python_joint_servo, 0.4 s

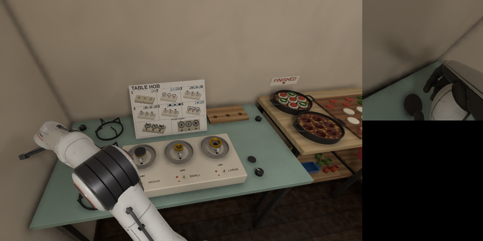R joints -40 31 84 -31 36 23, 641 459 51, 1 -1 -100, 92 39 1, 31, tips 22 30 158, 23 102 160, 9 62 105, -14 57 94, -30 55 84. Torso joints 373. Base. Camera 11 35 762, 73 -15 -67, -20 -98 0
arm.servo_j([-0.699, 0.535, 1.467, -0.542, 0.624, 0.409])
arm.gripper.move(0.031)
arm.move_thumb(0.022, 0.030, 0.158)
arm.move_index(0.023, 0.102, 0.160)
arm.move_middle(0.009, 0.062, 0.105)
arm.move_ring(-0.014, 0.057, 0.094)
arm.move_little(-0.030, 0.055, 0.084)
torso.move(0.373)
base.move(0.000, 0.000, 0.000)

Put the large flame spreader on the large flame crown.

arm.servo_j([-0.699, 0.556, 1.470, -0.552, 0.590, 0.442])
arm.move_middle(0.009, 0.061, 0.105)
